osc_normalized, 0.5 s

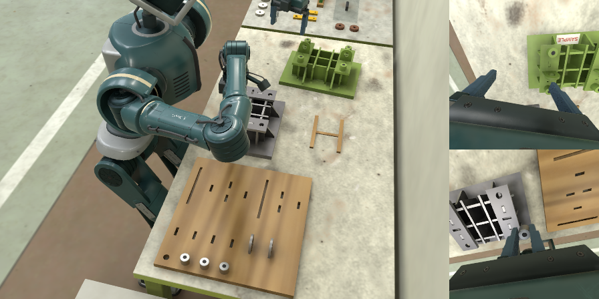R 283 -47 998, 0 0 -100, 0 -100 0, 22. L 360 440 1020, -1 1 -100, 93 -36 -1, 110. Base. Camera 500 -1037 1875, -17 68 -71, 97 25 0

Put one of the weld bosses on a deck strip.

[-0.126, 0.721, -0.011, 0.000, 0.000, 0.000, 0.99, 0.000, 0.000, 0.000, 0.000, 0.000, 0.000, -1.00, 0.000, 0.000, 0.000]
